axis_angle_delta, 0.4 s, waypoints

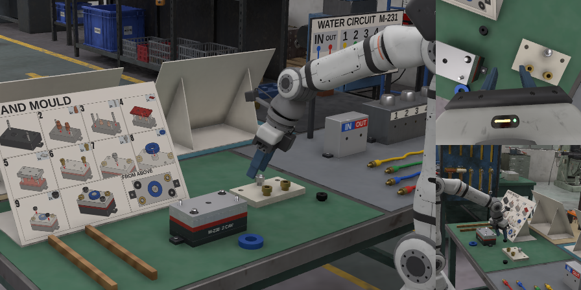R 491 47 100, 36 15 -92, 37 -93 0, 47. Base. Camera -574 1113 624, 71 -63 -30, -66 -75 1

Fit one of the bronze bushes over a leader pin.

position: 0.6 -4.4 -1.9; rotation: 0.07 -0.32 -0.94 17.8
base: 0.0 0.0 0.0
